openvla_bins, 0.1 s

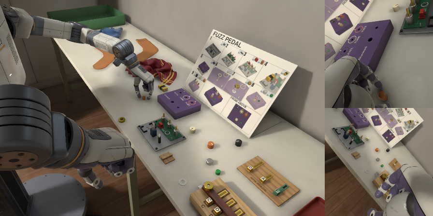R -102 124 442, -1 80 60, 63 -46 63, 11, tips 15 29 124, 15 65 126, 6 44 74, -10 40 66, -21 39 60. L -83 -54 1092, -6 88 47, -96 -18 22, 15, tips 15 -26 125, 15 -68 126, 6 -44 74, -10 -41 65, -21 -39 59. Base. Camera 627, 1 -80 -60

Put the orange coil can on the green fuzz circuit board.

128 128 128 128 128 128 28 128 128 128 128 128 128 128 128 128 128 128 128 128 128 128 128 128 127 141 134 126 39 128 128 128 128 128 128 128 128 128 128 128 128 128 128 128 128 128 128
